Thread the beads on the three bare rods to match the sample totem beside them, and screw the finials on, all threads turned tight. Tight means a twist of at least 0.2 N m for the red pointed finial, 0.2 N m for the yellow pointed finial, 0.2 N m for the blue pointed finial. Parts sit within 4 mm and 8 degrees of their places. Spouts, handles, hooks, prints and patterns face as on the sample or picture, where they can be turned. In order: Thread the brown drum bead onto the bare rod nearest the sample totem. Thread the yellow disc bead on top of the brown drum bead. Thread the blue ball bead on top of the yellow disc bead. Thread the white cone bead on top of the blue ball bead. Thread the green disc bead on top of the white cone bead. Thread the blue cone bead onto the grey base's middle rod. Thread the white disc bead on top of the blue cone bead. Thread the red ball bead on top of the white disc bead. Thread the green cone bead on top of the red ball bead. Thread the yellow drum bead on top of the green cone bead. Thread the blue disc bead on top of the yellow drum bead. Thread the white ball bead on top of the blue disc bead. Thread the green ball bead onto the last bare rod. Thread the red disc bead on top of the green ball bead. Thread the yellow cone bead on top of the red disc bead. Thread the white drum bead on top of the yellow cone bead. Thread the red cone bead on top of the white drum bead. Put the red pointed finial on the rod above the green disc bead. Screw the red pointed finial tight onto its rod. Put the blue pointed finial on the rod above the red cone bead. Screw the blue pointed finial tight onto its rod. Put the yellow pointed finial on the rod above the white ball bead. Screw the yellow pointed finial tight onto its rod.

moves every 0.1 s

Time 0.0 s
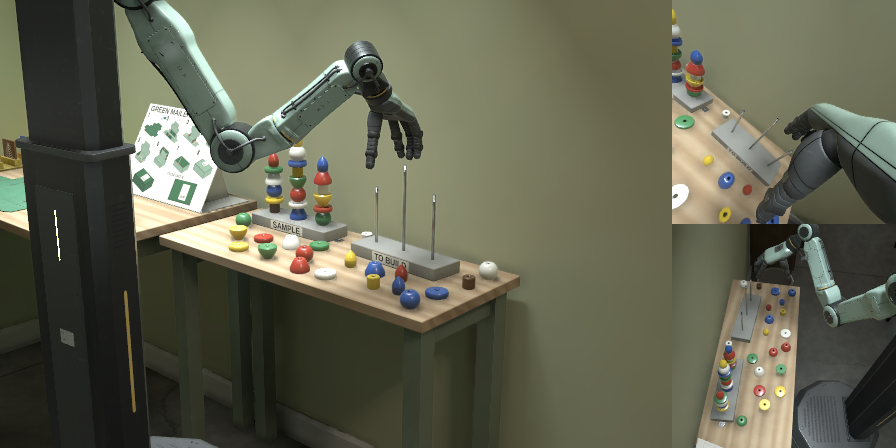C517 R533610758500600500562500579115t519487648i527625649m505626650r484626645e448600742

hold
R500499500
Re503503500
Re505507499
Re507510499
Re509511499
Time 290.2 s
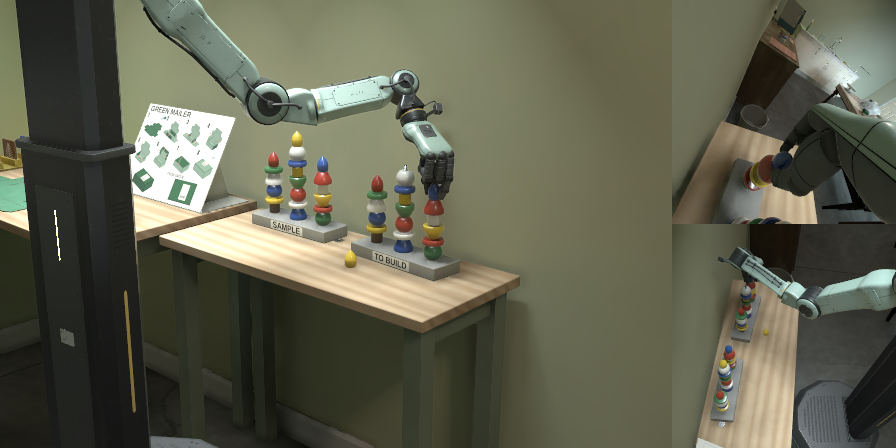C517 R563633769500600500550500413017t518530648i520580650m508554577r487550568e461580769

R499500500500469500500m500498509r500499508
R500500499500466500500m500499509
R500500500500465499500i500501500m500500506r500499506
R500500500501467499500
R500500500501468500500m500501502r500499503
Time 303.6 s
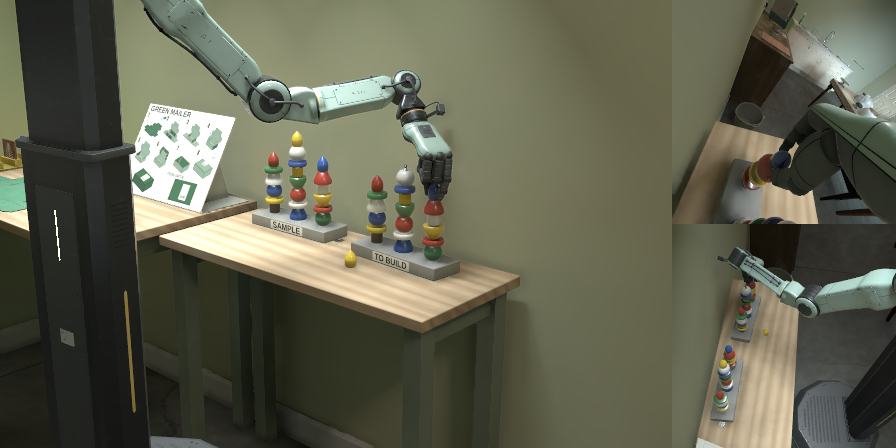C517 R562633769500600500541500409015t519532649i521579650m508554575r487552568e464578770

R500500500500498500500t501500500i500500499
R500500500500496500500t500499500i500501500
R500500500500486500500t501495500i500505500m500500501r500499501
R500500500500475500500t501493500i499508500m500499506r500498505
R500500500501468500500t500495500m500498509r500497508
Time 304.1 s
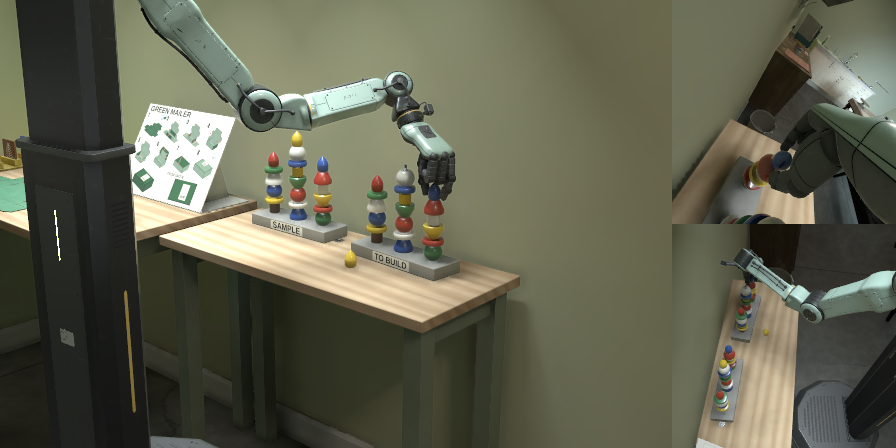C517 R563633769500600500564500423024t520526649i521585650m508553579r487550571e459582767

R500500499501466500500t500498500i499503500m500498509r500497508
R500500500500466500500i499500500m500500507r500499506
R500500500500467500500m500500505r500500504
R500500500501467500500
R500500500501468499500
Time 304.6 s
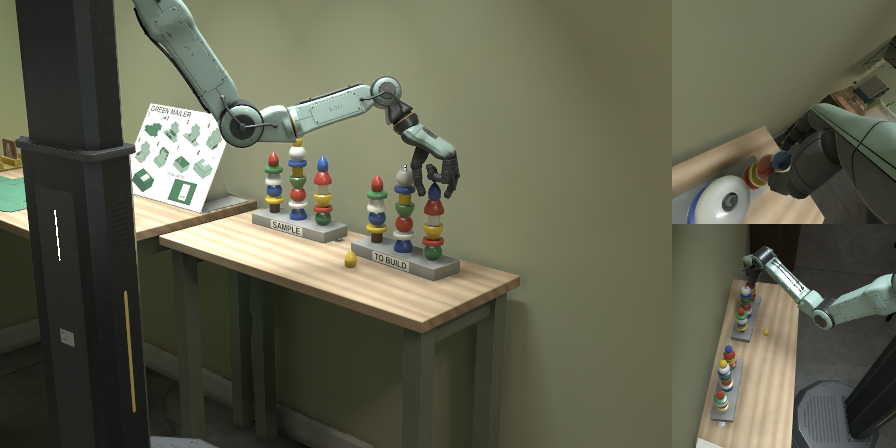C517 R563633769499600499597501477025t520525649i520587650m508552589r487549579e449590759

R500500500501469499500
R500500500501469500500
R501500500501469500500
R501500501501469500500m500501501
R500500501501469500500
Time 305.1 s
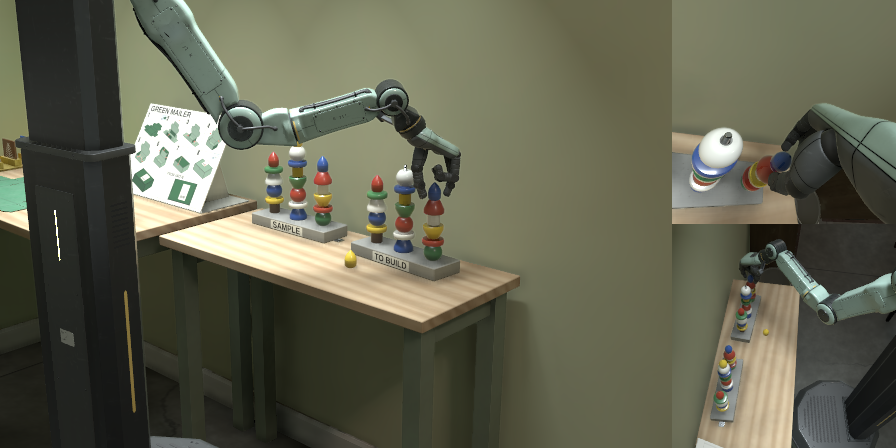C517 R563633770500600499593500536025t520525649i520587650m508552589r487549579e451589752

R499500500501468501500
R499500500500467501500
R500500500501467500500
R500500500501466501500
R500500500500468501500
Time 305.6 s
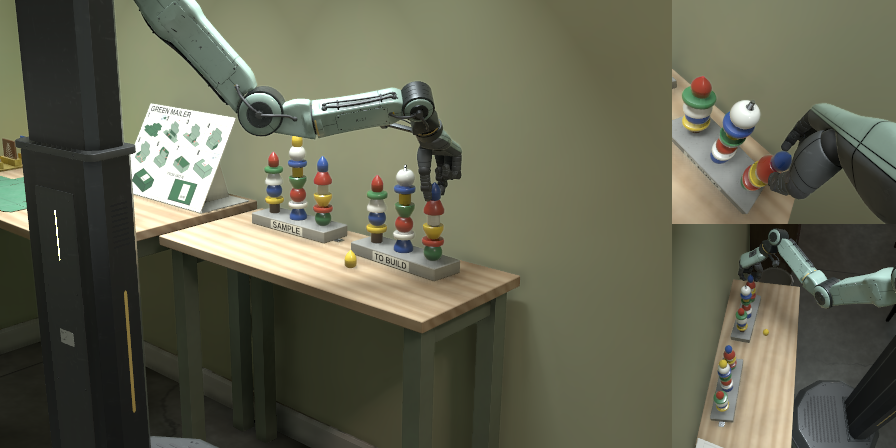C517 R563633770500600500554500584025t520525649i520587650m508553590r487549579e463581747

R500499500500471501500
R499500500501472501500
R499499500501474500500
R500499500500479500500
R500499501500482501500
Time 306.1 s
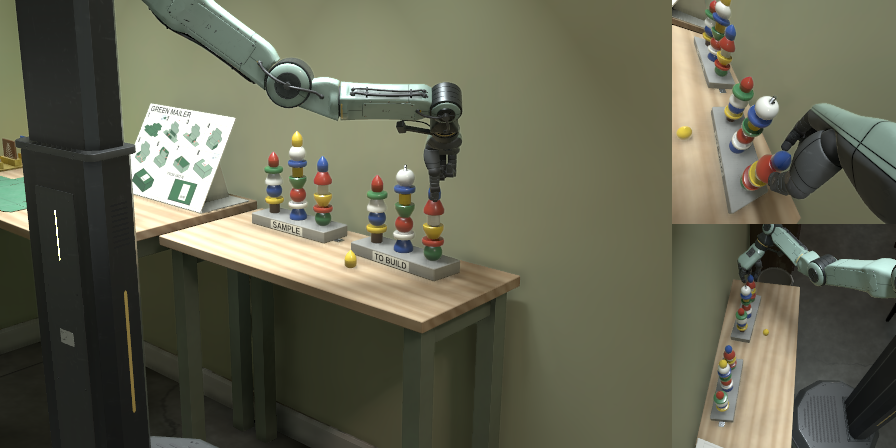C517 R563633770500600500509500600025t520525649i520587650m508553590r487549579e479565744

R499500501500484501500
R499499500500490500500
hold
hold
R500500500
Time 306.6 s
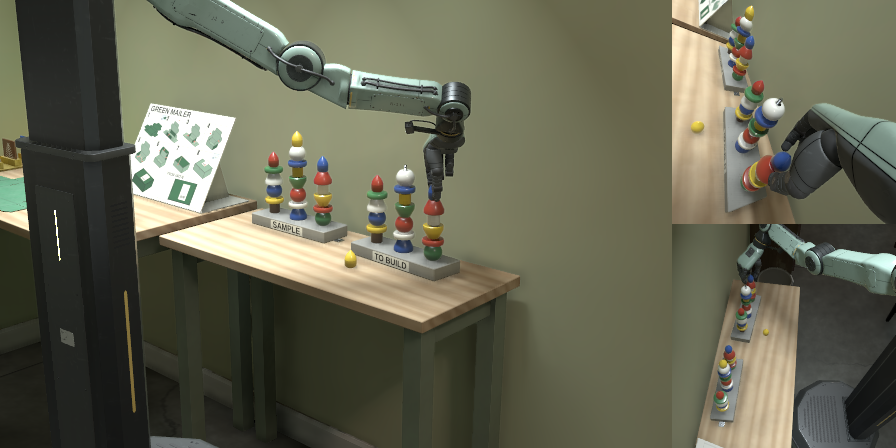C517 R562633770500600500497500600025t520525649i520587650m508553590r487549579e485556744

hold
hold
Rt500502500
R500500500500502500500t500505500i500496500
R500500500500503500500t500508500i501492500
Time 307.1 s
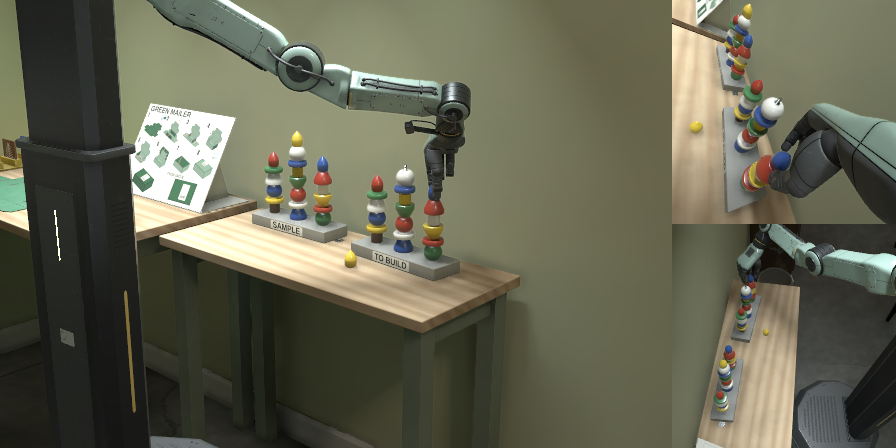C517 R563633770500600500499500600021t520528649i520585650m508553590r487549579e485556744

R499500500500503500500t500510500i501490500
R500500500500503500500i501489500
Rt500502499i500499499
R500500501500502500500t501512497i501491497m500500497r500500498
R500500501500504500500t502522493i503481493m500499496r500500496
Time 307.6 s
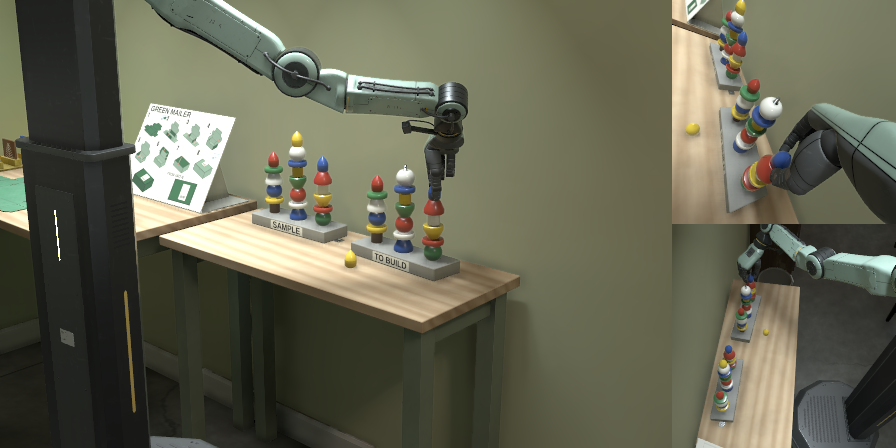C517 R563633770500600500504500600014t519532649i521577649m508553588r487549578e483559744

R500500500500511500500t503528491i504477492
R500500500500519500500m500500496r500500497
R500500501500524500500t503528491i504476491m500500496r500500497
R500501501500528499500m500500496r500500497
R500501501499531499500m500500496r500500497
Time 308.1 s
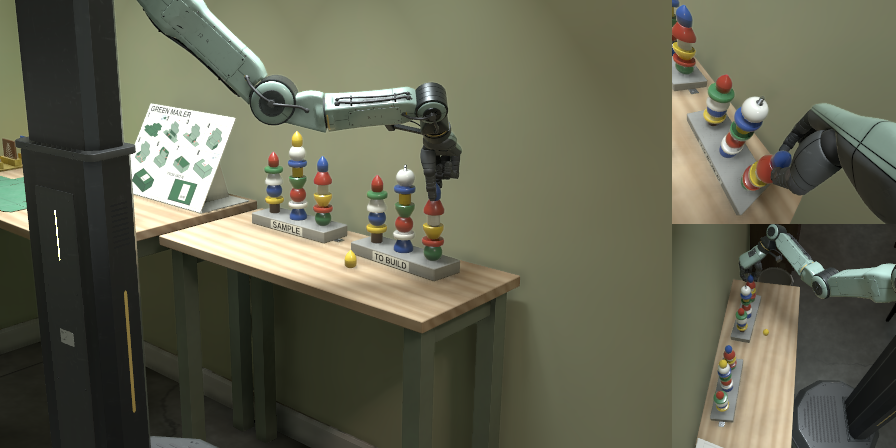C517 R563633770500600500545500589011t519534648i521576649m508552582r487549573e470575745

R500501501499532500500t504528491m500500496r500501497
R500502500500532500500
R500502500500533500500m500500497r500501497
R500502501500533500500
R500502501499532499500m500501498r500501498
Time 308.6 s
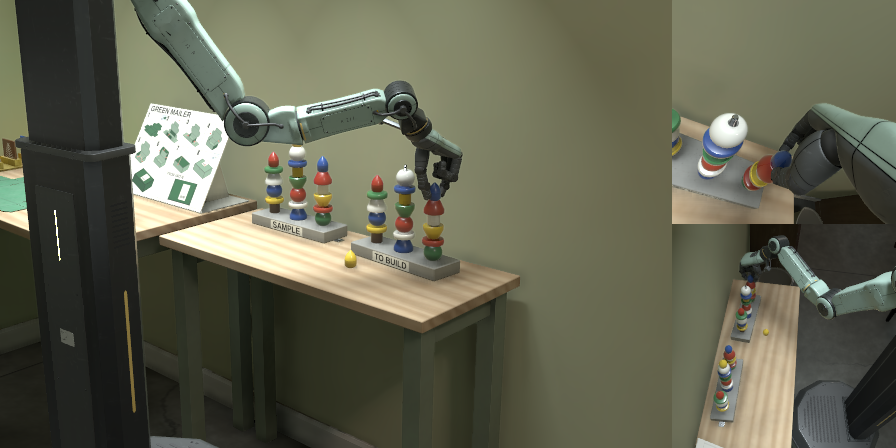C517 R563633769499600501588500547012t519534648i521576649m508552577r487550569e455587750

R500502501499531499500
R500502500499531500500
R500502500499530500500
R500502500499527500500
R500502500500523500500
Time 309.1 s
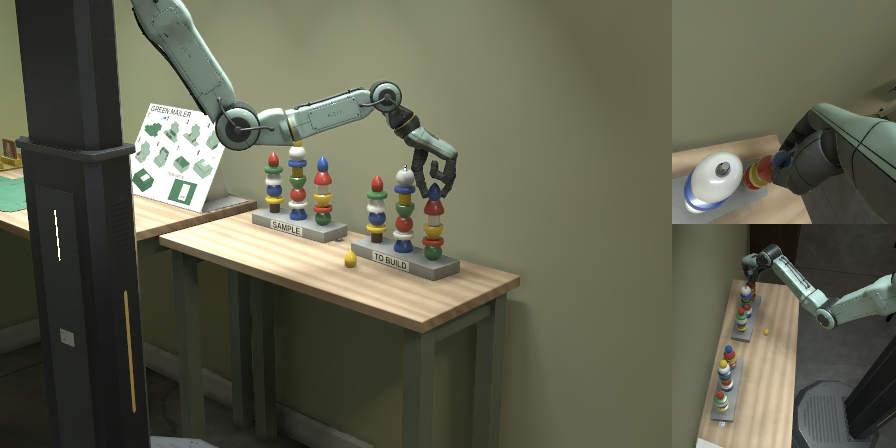C517 R563633769500600501600500494012t519534648i521577649m508553576r487551568e448591755

R500502500500514500500
hold
hold
R500502500499511501500
R500502500499523501500
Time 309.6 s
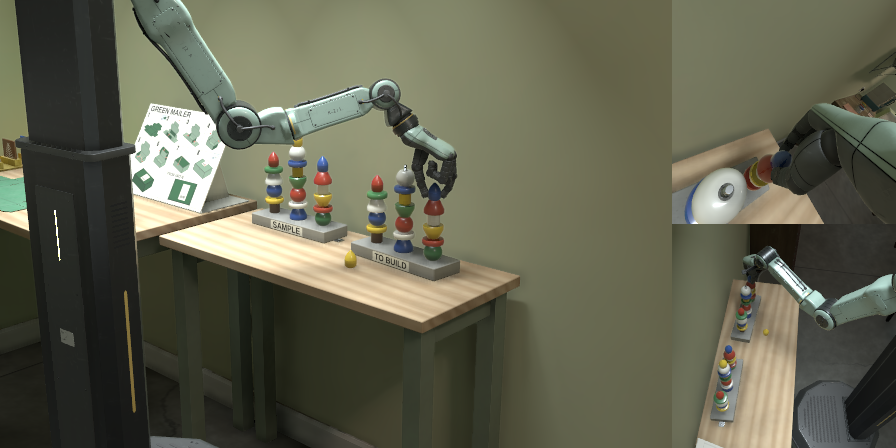C517 R563633769500600501597500474012t519534648i521577649m508553576r487551568e448590758

R500502501499530500500
R500502500499533500500
R500502500499532501500t506528491m500501499r499501499
R500502500499530501500
R500502500499524501500
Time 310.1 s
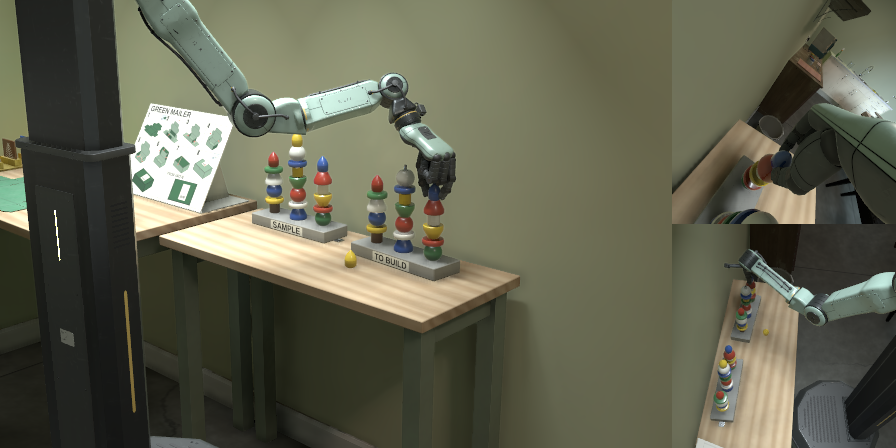C517 R563633769500600500567500426012t519534648i521577649m508554576r486552567e455585765

R500502500499513500500
hold
R500502500500500501500
hold
hold
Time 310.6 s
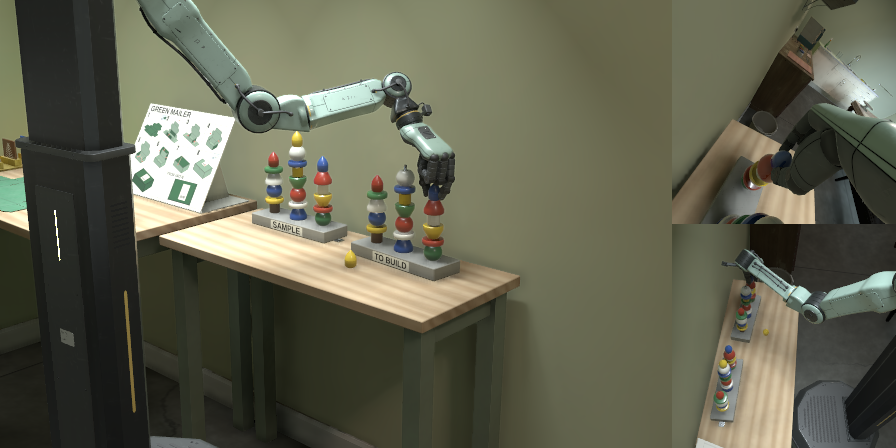C517 R562633769500600500562500421012t519534648i521577649m508554575r486552567e458583767

R500501500500499501500t504517496i502485496
R500501500500498501500t500503499i500497499
R500500500500497500500t500499500i500501500
R500500500500497500500
R500499500500497500500t500499500
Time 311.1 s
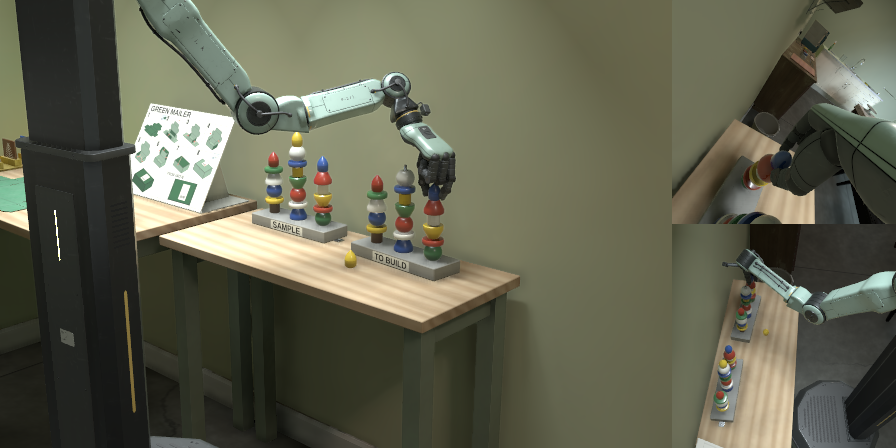C517 R563633769500600500565500424016t519532649i521579650m508554575r486552567e457584766

R500499500500495500500i500501500
R500499500500485500500t500496500i500503500
R500500500500475500500t501493500i499508500m500499506r500498505
R500500500500470500500t501495500i499506500m500499507r500499506
R500500500500468500500i499504500m500500507r501499506
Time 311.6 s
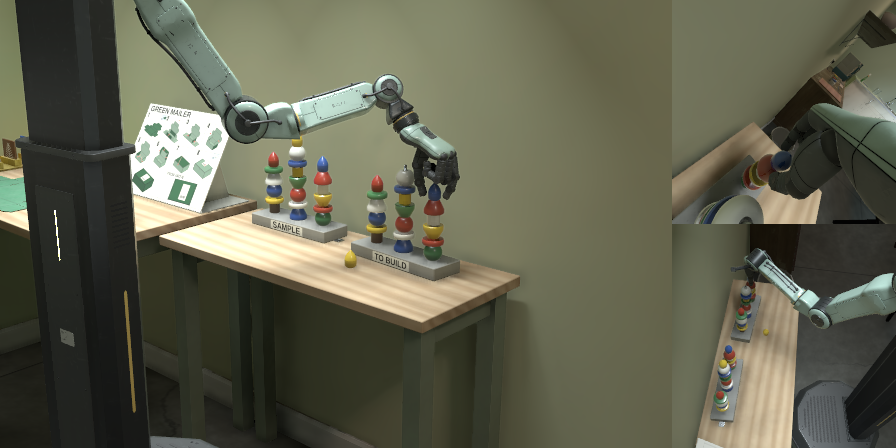C517 R563633769499600499589500455025t519525649i520586650m508553581r486550572e452588762

R500499500501467500500m500500507r501499506
R500499500501468500500m500499506r500499506
R500500500501469500500m499499505r500498505
R501500500501469500500i499500500r500499503
R501500500501469499500
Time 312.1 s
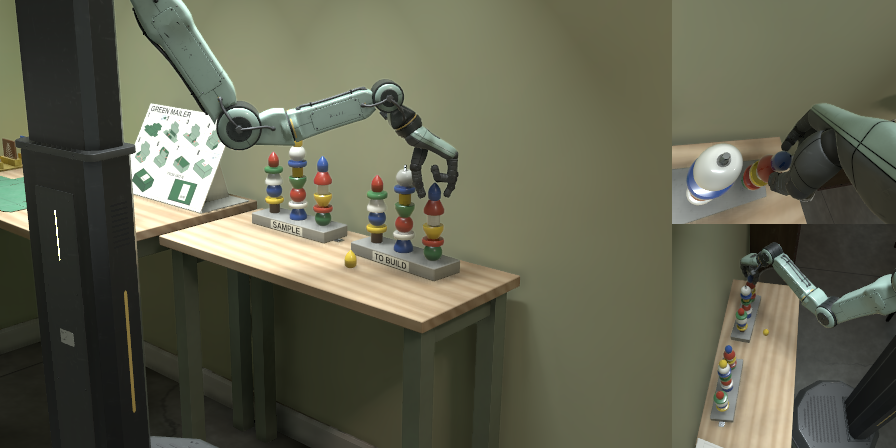C517 R563633770500600499599501514025t519525649i520587650m508552589r487548579e449590755

R500500500501469500500m500500501
R500500500501469500500
R500499500501468500500
R500500500501467501500
R500500500501466501500
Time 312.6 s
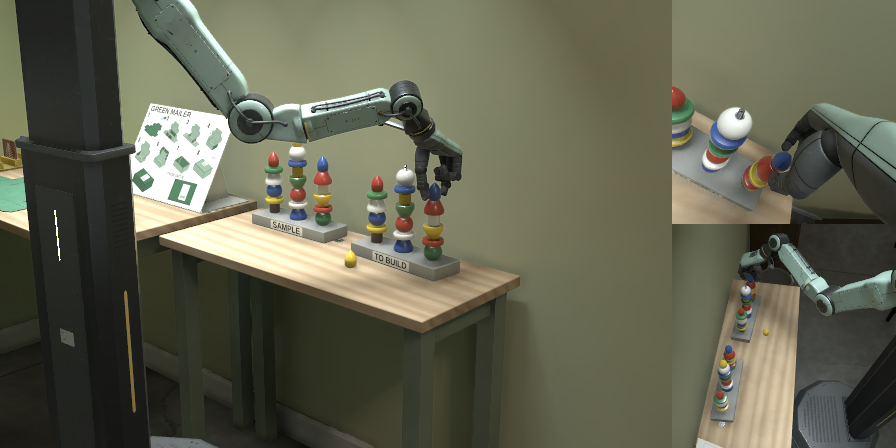C517 R563633770500600500573500569025t519525649i519587650m508552589r487548580e457585749

R500499500501467500500
R500499500500469500500
R499500500500470501500
R499499500500471501500
R500499500500475501500
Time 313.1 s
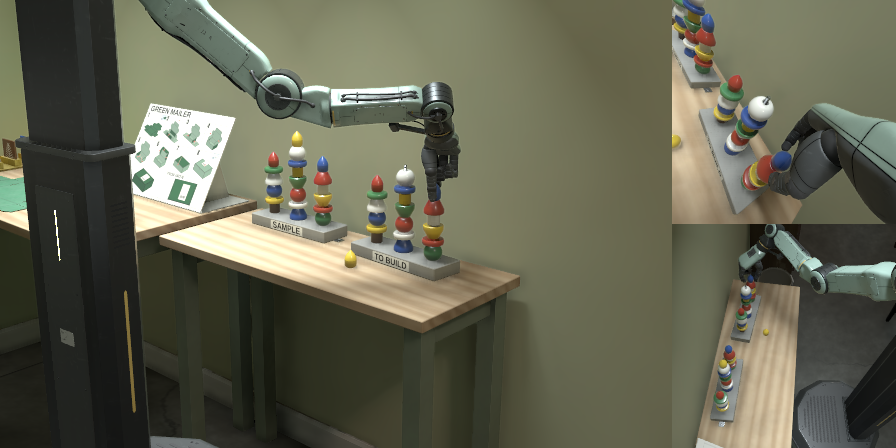C517 R563633770500600500523500597025t519525649i519587650m508552589r487548580e473571745

R500499501500480500500
R500500501500483500500
R499500500500484501500
R500499500500490500500
R500499500500497500500
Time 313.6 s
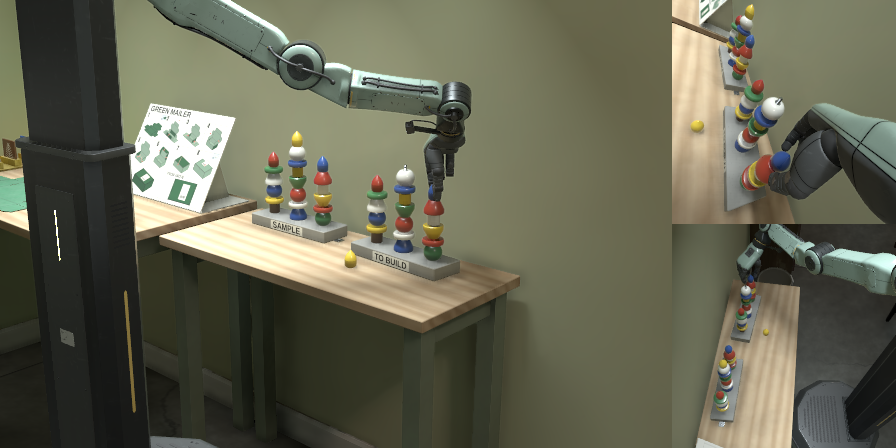C517 R563633770500600500496500600025t519525649i519587650m508552589r487548580e485555745

hold
hold
R500500500500501500500t500501500
R500500500500503500500t500505500i500496500
R500500500500503500500t500508500i501493500
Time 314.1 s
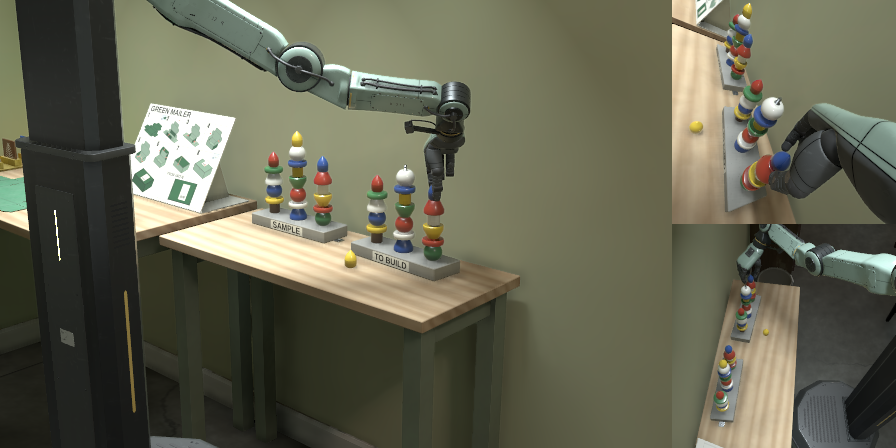C517 R563633770500600500499500600021t519528649i520585650m508552589r487548580e485557745

R499500500500503500500t500510500i501490500
R500499500500503500500i501489500
R500500500500503500500t500500499i500495501
R500500501500503500500t501507498i501495498m500500499r500500499
R500501500500504500500t502518495i502486495m500500496r500500497
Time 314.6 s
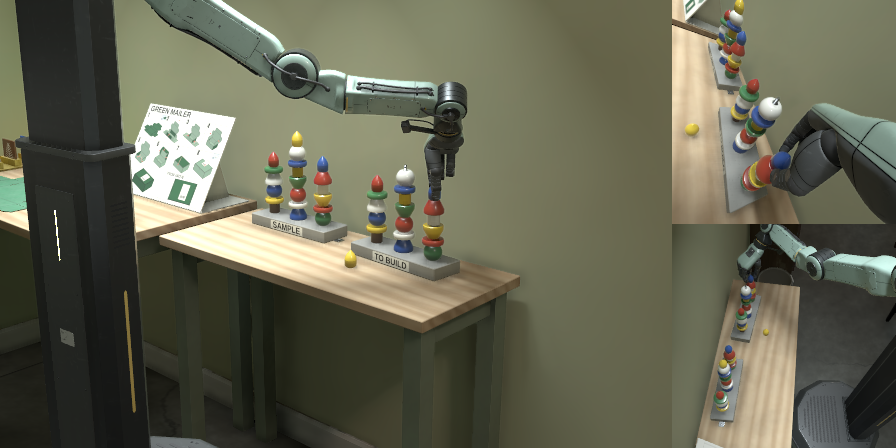C517 R563633770500600500505500600014t519531649i521577650m508552589r487548579e482560745

R500501500500511500500t503529491i504477491r500500496
R500501500500518500500m500500496
R500501500500524500500t504529491i504476491m500500496r500500497
R500501501500528499500m500500496r500500497
R501501500500530499500m500500496r500500497
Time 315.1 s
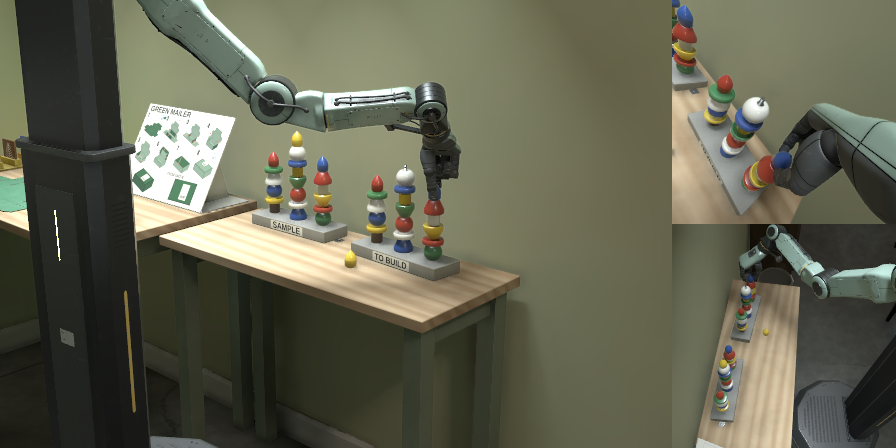C517 R562633770500600500544500590011t514534648i521576649m508552582r487548574e470575745

R501502500500531500500t509528492m500500496r500501497
R501502500500530500500t510528492m500500496r500501497
R501502500500523499500
R501502500499511499500t511527491i503477492m500501497r500501497
hold
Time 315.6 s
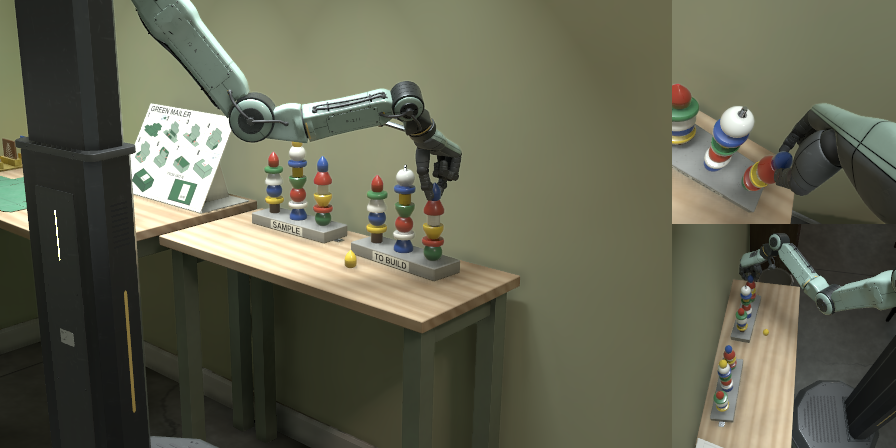C517 R562633770500600500574500567011t513534648i521576649m508553577r487550569e458585748

Rt513528491m500501498r500501498
hold
R501502499500504500500
R501502499500509500500
R501502499500513500500t513528491r500501499
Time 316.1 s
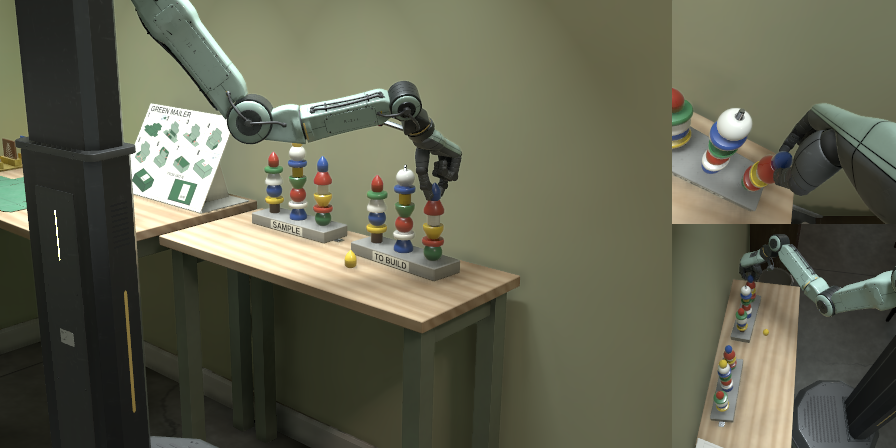C517 R562633770500600500580500560011t515534648i521576649m508554575r487551568e457586749

R501502499500514500500
R501502500500511500500
hold
Rt514528491i503478492
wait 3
Rt515528491
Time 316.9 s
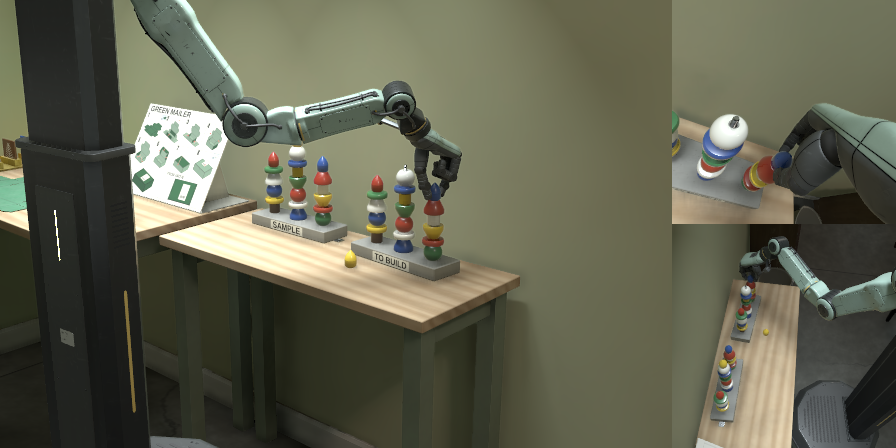C517 R563633770500600500586500551011t515534648i521576649m508554575r487552567e454588750

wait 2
Rt508515497i502489497
Rt499500500i500499500
Ri500501500
Rt500500499
Rt501500500i499501500
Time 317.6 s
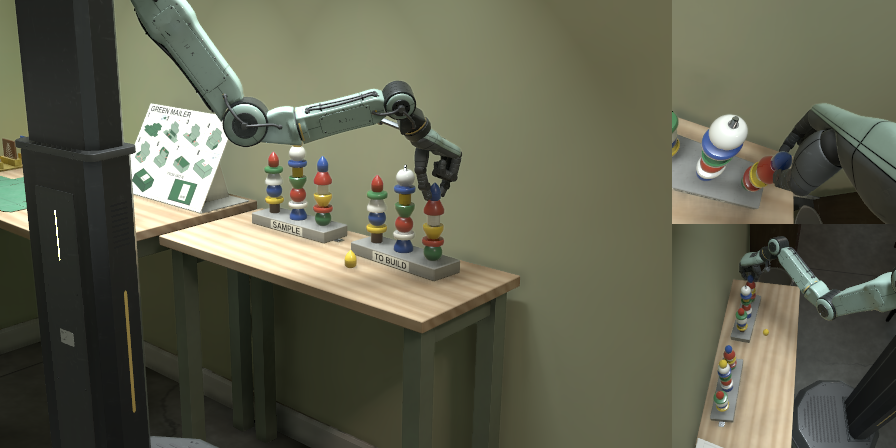C517 R563633770500600500586500550015t514532648i521577649m508554575r487552567e454588750

Rt501500500
Rt501496500i499505500m500500501r500500501
R500501500t503493500i499509500m500500502r500498506
Rt504493500m500498509r500497508
Rt503497500i499504500m500499510r500497508
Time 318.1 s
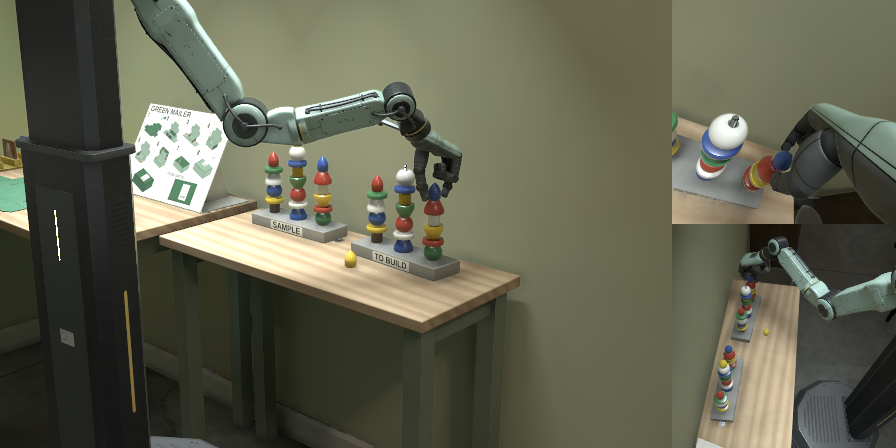C517 R563634770500600500587500550025t517525648i520586650m508553579r487549572e454588750

Rt502500500m500499509r500499506
Rm500500503r500500504
Rm500500503r500500503
hold
Rr500500501
Rm500501502
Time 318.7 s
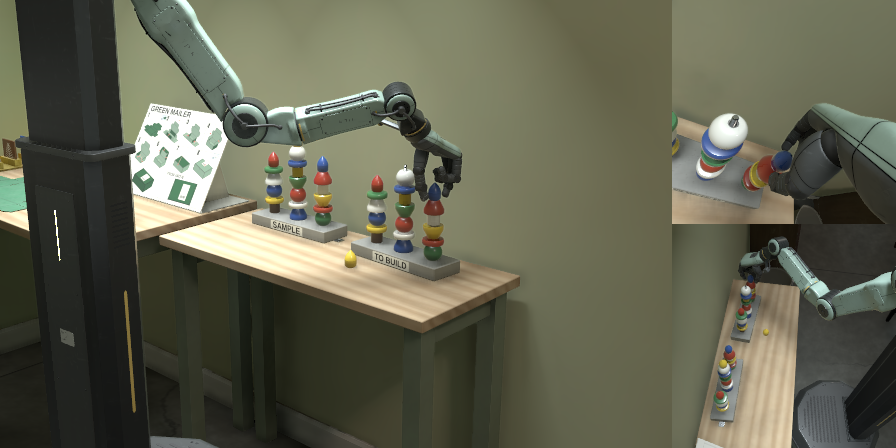C517 R563634770500600500587500550025t519525648i519587650m508552589r487548580e454588750

hold
R500499500500501500500t500503500i500498500
R500499500500502500500t500506500i500494500
R500498500500503500500t500509500i501491500
R499498500500503500500t500510500i501489500
R499498500500503500500t500506501i501490501
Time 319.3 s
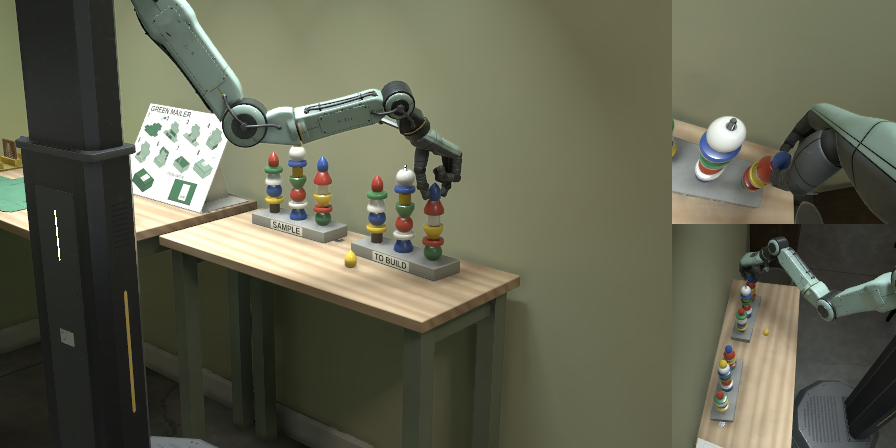C517 R563633770500600500588500547014t519532649i520578650m508553590r487548580e453588750

R500499500500503500500t501501499i500500499m500500499
R501500500500502500500t502511496i502490496m500500497r500500497
R500500500500502500500t503522492i503481492m500499496r500500496
R500499500500503500500t503526492i504477492m500500496
R500498501500503500500t503527492i504476492m500500496r500500497
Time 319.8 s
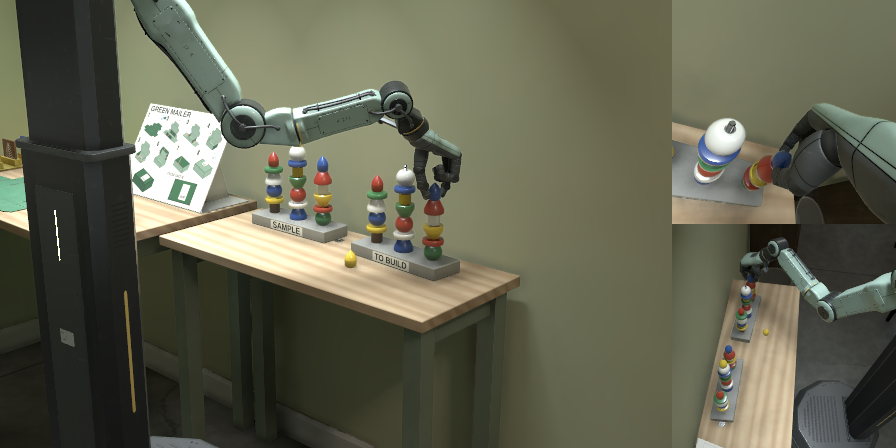C517 R563633770500600500591500542011t519534648i521576649m508552586r487548576e452589751

R500498501499506500500t504526492m500500496r500500497
R500499500500513500500m500500496r500500497
R500500500500520500500m500500496r500501497
R500501500499526500500m500500496r500501497
R500501499499526500500t509526492m500500496r500501497
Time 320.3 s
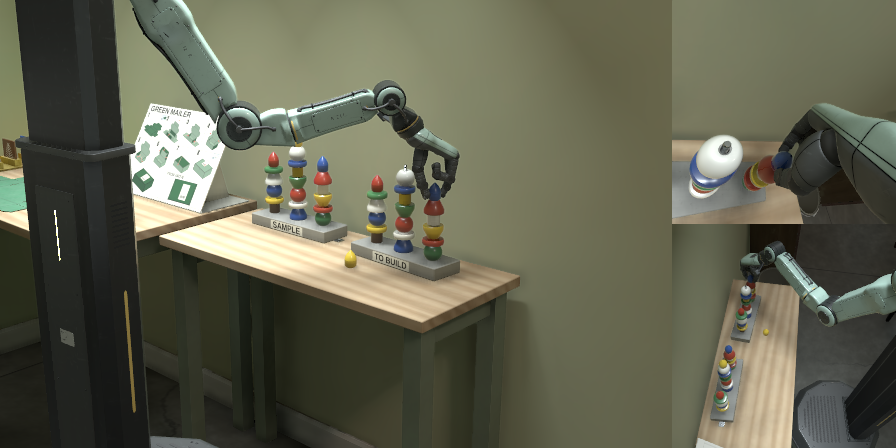C517 R563633770500600500599500514011t513534648i522576649m508553579r487549571e449590754

R500501498500522500500
R500502498500516500500t513526492m500501498r500501498
hold
R500502499499502500500t514527492m500501499r500501498
hold
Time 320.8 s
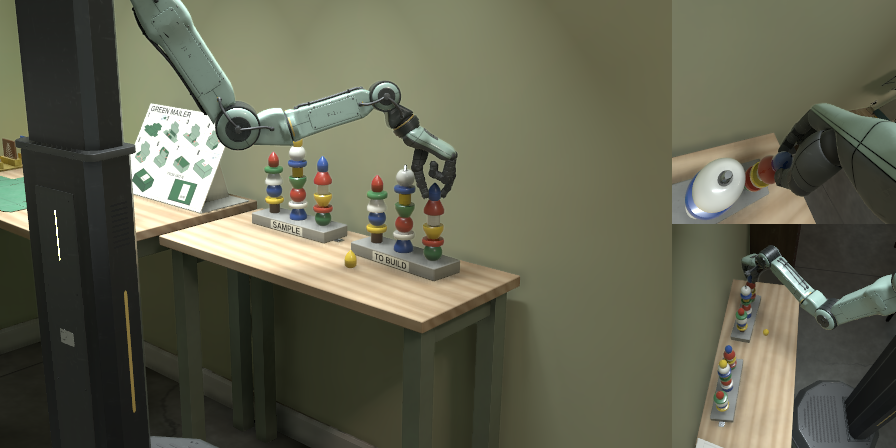C517 R563633770501600500600499492011t512534648i523575649m508554576r487550568e448591756

Rt515527492i502478492r500501499
hold
Rt517527492
hold
hold
Rt507514497i501489497
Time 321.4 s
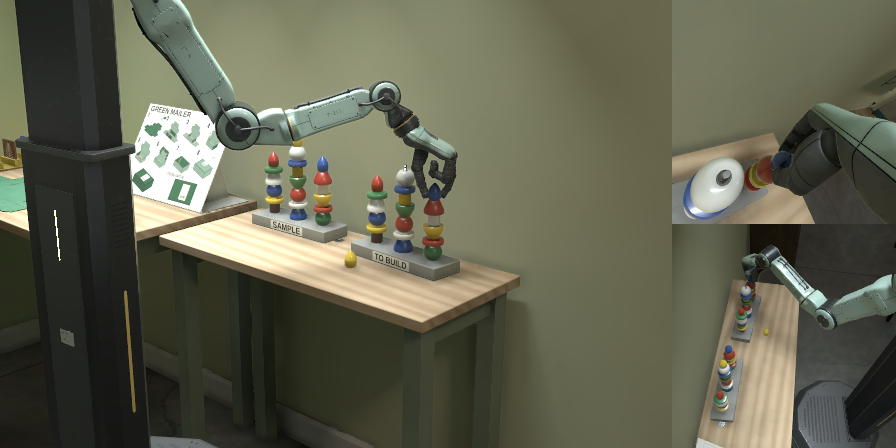C517 R563633769501600500600499492012t518533648i522575649m508554576r487551567e448591756

Rt495501499i501500500
Rt495500499
Ri500501500
Rt499500500
Rt500499500i500501500
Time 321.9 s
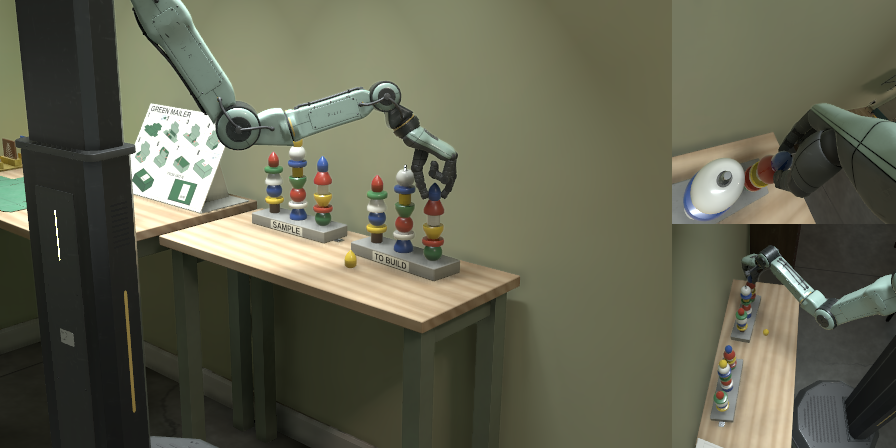C517 R563634769500600500600500491015t513532648i523577650m508554576r487551567e448591756

Rt500495500i499505500m500500501r500500501
Rt503492500i498510500m500499506r500498506
Rt504495501i497509500m500498509r500497508
Rt504498501i498504500m500498509r500497508
Rt503501500m500500507r500499506
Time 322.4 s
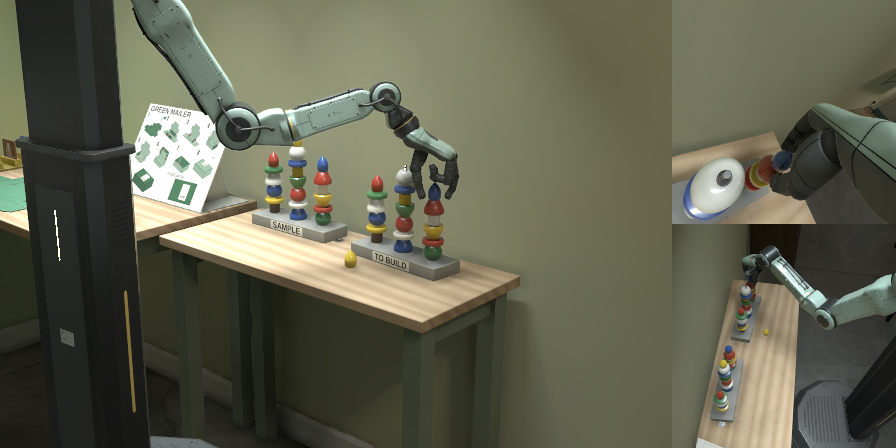C517 R563634769500600500600500491025t517525649i520587650m508552585r487548575e448591756

Rt502501500r500500504
hold
Rt501500500m500500502
Rr500500501
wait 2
R500499500500501500500t500503500i500497500
R500498500500502500500t500506500i500494500
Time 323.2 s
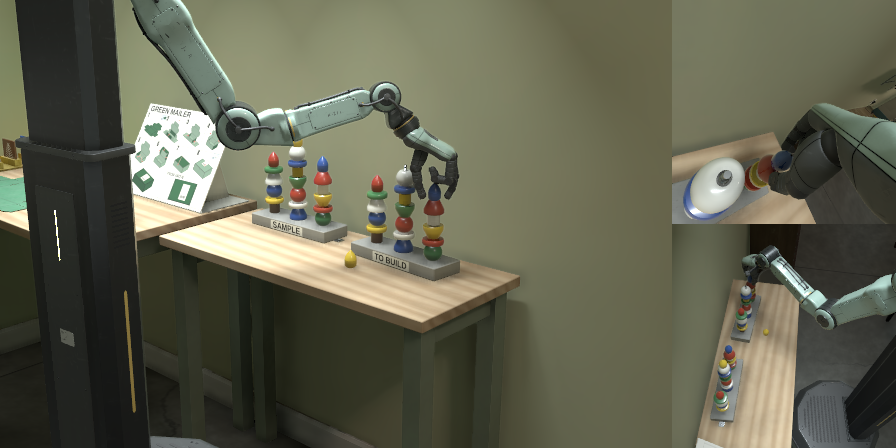C517 R563634769500600500600500490023t519526648i520586650m508552590r487548580e448591756

R500497500500503500500t500510500i501491500
R499498500500503500500t500511500i501490500
R500498501500503500500t500499500i501492500
R501499501500503500500t501506498i501495498m499500499r500500499
R500500500500502500500t502517495i502485495m500500496r500500497
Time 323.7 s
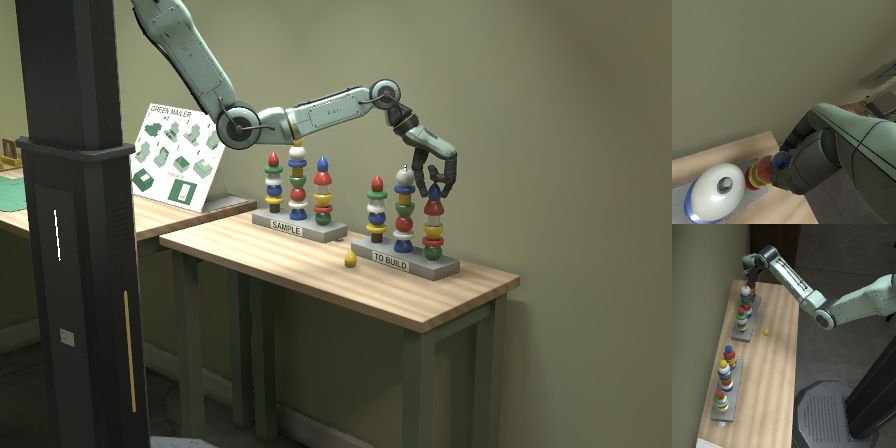C517 R563633769500600500599500485015t519531649i521577650m508552589r487548580e448591757

R499500500500502500500t504528491i504477491r500500496
R500499500500503500500m500500496
R500499500500504500500t503528491i504475491m500500496r500500497
R500499500500509500500m500500496r500500497
R500500500500516500500t504528491m500500496r500500497
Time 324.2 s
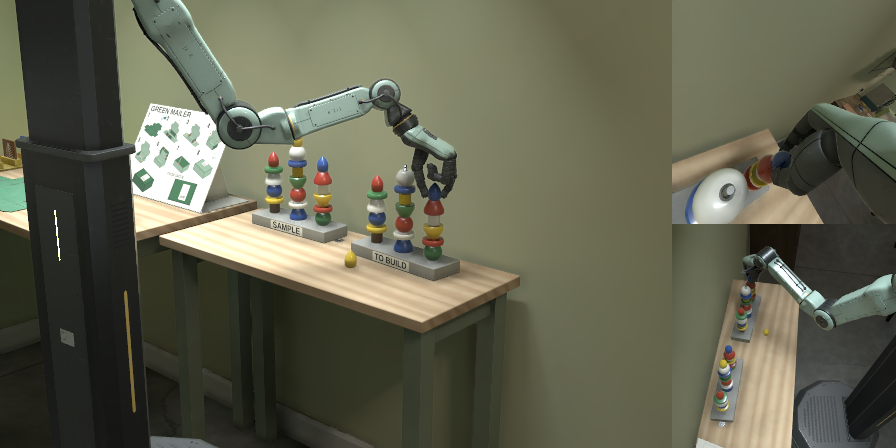C517 R563633769500600500597500476012t518533648i521577649m508552583r487548574e448590758

R500500500500523500500m500500496r500501497
R499501500499527500500t507528491m500500496r500501497
R499501499499525501500
R499501499500519501500t512527492m500501497r500501497
R498501498500511500500
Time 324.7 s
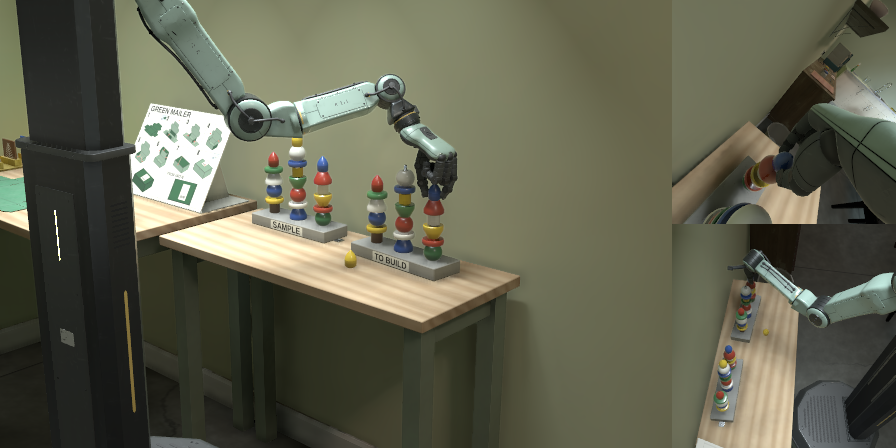C517 R563634770500600500579500438010t510534647i522575649m508553577r487550570e453587764

Rt517527492i503478492m500501498r500501498
hold
R498501499t518528491r500502499
hold
Rt519528491i502479492
hold
Rt521528491
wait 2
Rt511514497i501489497
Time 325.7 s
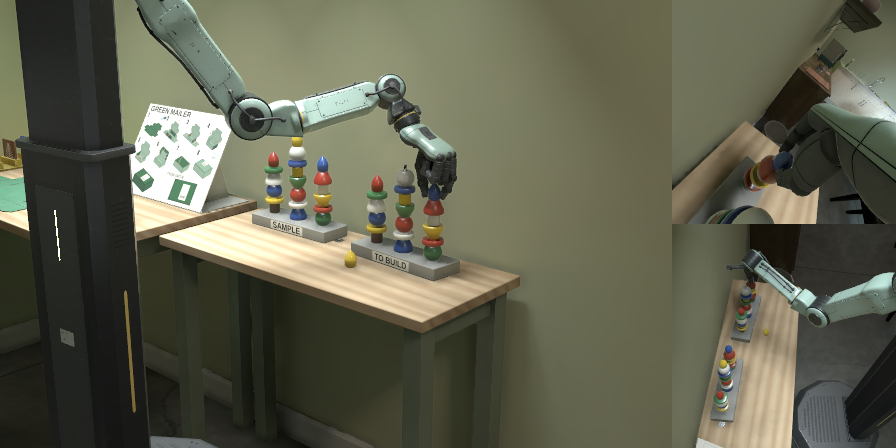C517 R563633769501600500577499437011t511534647i521575649m508554575r487552567e453587764

Rt499500500i500499500
Rt499500500i500501500
Rt500499500
R498501499500501501500
Rt501499500i499500500
Rt501495500i499504500m500500501r500500501
